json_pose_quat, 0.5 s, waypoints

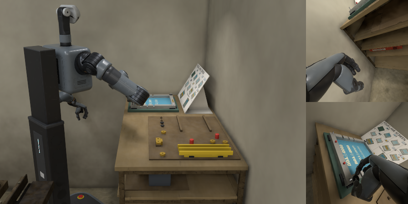R 479 -92 949, 0 0 -100, 99 -13 0, 7, tips 17 29 108, 25 59 109, 6 45 65, -13 42 58. L 290 261 788, 1 0 -100, -100 0 -1, 30, tips 17 -24 124, 26 -70 125, 6 -70 125, -13 -41 66. Base. Camera -865 -1546 1597, 69 65 -31, 69 -72 1
{"right": {"position": [0.479, -0.092, 0.949], "rotation": [0.002, -0.753, -0.658, 0.000], "gripper": 0.007, "thumb": [0.017, 0.029, 0.108], "index": [0.025, 0.059, 0.109], "middle": [0.006, 0.045, 0.065], "ring": [-0.013, 0.042, 0.058]}, "left": {"position": [0.290, 0.261, 0.788], "rotation": [0.002, -0.707, 0.707, -0.002], "gripper": 0.030, "thumb": [0.017, -0.024, 0.124], "index": [0.026, -0.070, 0.125], "middle": [0.006, -0.070, 0.125], "ring": [-0.013, -0.041, 0.066]}, "base": [0.000, 0.000, 0.000]}

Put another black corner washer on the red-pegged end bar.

{"right": {"position": [0.481, -0.083, 0.946], "gripper": 0.000, "thumb": [0.018, 0.033, 0.107], "index": [0.025, 0.055, 0.107]}, "left": {"middle": [0.006, -0.070, 0.124]}}
